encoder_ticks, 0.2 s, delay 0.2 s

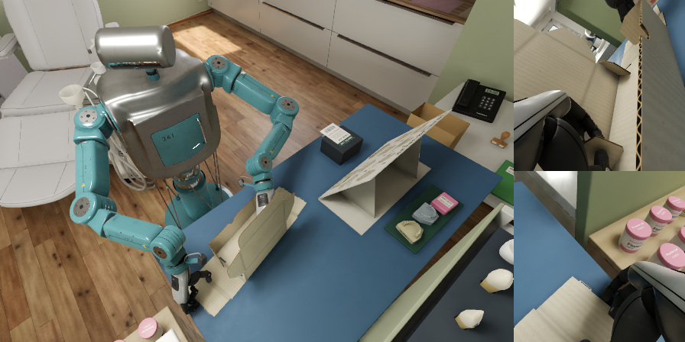R joints 81 27 -65 66 51 -84 108, 676 -212 18, 15 48 -87, 40 -83 -39, 38, tips 15 10 114, 15 83 115, 6 43 74. L joints 75 30 -76 94 26 -51 33, 640 69 24, 43 6 -90, -73 62 -31, 0, tips 13 -32 109, 20 -47 107, 7 -46 61. Torso joints 258. Base. Camera 1011 -197 898, -54 33 -77, 58 81 -6
2967,2359,1309,2804,2626,1093,3280,38,15,10,114,15,83,115,6,43,74,2904,2385,1183,3122,2343,1467,2420,0,13,-32,109,20,-47,107,7,-46,61,258,0,0,2048

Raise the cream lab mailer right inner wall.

2968,2349,1310,2801,2624,1090,3284,38,15,10,114,15,84,115,6,43,75,2891,2382,1178,3107,2339,1487,2421,0,18,-44,99,23,-33,96,7,-45,63,257,0,0,2048
